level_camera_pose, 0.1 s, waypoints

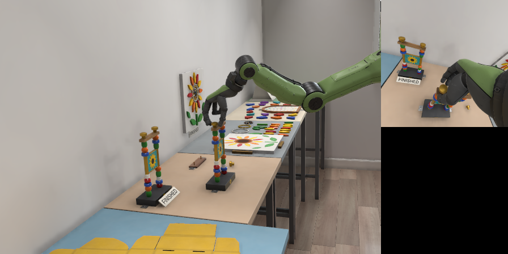R 66 308 1393, -13 98 -16, -77 0 64, 32, tips 15 23 124, 24 70 125, 6 71 125, -10 40 66. Base. Camera 554, -1 22 97, 100 6 0
R517577598487598484423500564032t500500500i500500500m500500500r500500500 B500500500

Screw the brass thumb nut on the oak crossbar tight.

R517577598497600494412500547032t500499500i501500500
